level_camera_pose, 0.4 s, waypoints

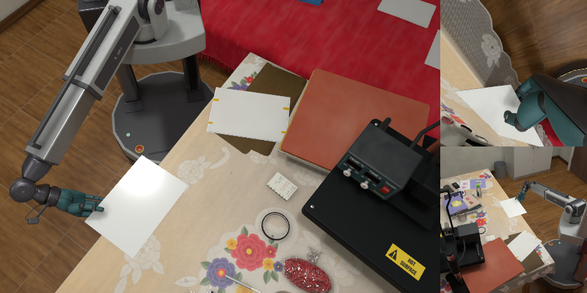R -373 1010 284, 100 -1 -9, 1 100 0, 18, tips 15 30 122, 21 62 123, 4 64 123, -12 61 120, -27 66 108. Camera 1014, 0 89 45, 100 0 0
R407753321600499491501600500018t500500500i500500500m500500500r500500500l500500500

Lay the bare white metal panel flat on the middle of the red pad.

R407753321600499491501600500006t499508500i500497500m500492500r500495499l500495500
